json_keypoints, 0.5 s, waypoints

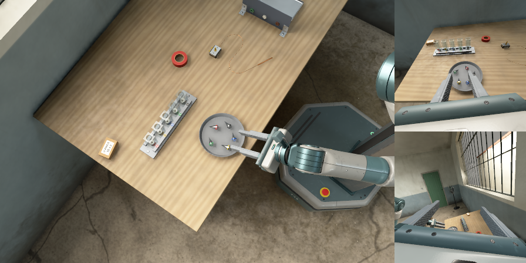R 600 -97 1379, 3 100 -7, 94 -5 -35, 128. L 312 446 917, 77 17 -61, 24 -97 3, 48. Camera 159 733 2035, 24 -19 -95, -74 -67 -5
{"right": {"points": [596.5, -216.8, 1387.2, 530.8, -93.3, 1404.6, 669.3, -101.0, 1353.0]}, "left": {"points": [219.3, 425.1, 991.2, 319.9, 413.0, 918.3, 303.5, 479.0, 916.6]}}

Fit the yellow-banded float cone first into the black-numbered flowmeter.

{"right": {"points": [596.4, -216.4, 1387.5, 530.7, -92.8, 1404.8, 669.3, -100.6, 1353.2]}, "left": {"points": [219.2, 421.0, 969.0, 313.2, 414.9, 887.3, 292.9, 479.8, 887.3]}}
